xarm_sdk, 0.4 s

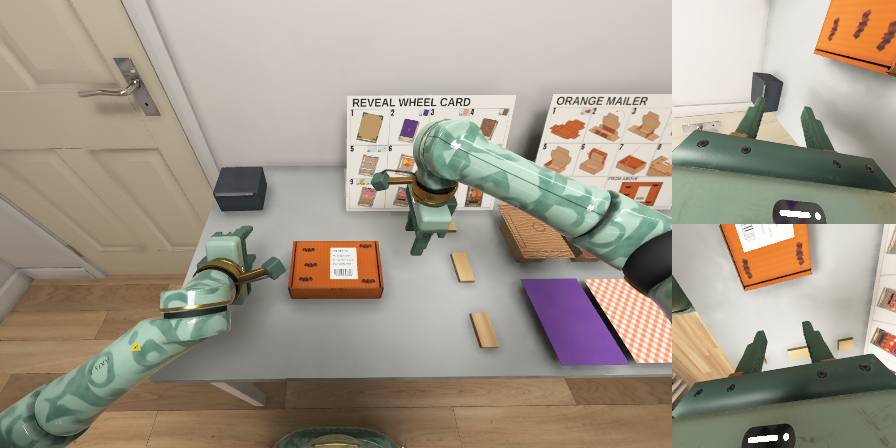R 475 -155 151, -1 0 -100, 100 0 -1, 50. L 459 173 149, 85 0 -53, -53 -1 -85, 50. Base. Head 0 51. Camera 152 0 592, 63 0 -78, 0 -100 0
right.set_servo_cartesian([475.2, -155.1, 151.0, -179.7, -0.1, 90.2])
right.set_gripper_position(389)
left.set_servo_cartesian([458.9, 173.4, 149.0, -122.0, -0.2, -89.7])
left.set_gripper_position(389)
base.move(0.0, 0.0, 0.0)
head.move(0.1, 50.9)

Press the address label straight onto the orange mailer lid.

finish()
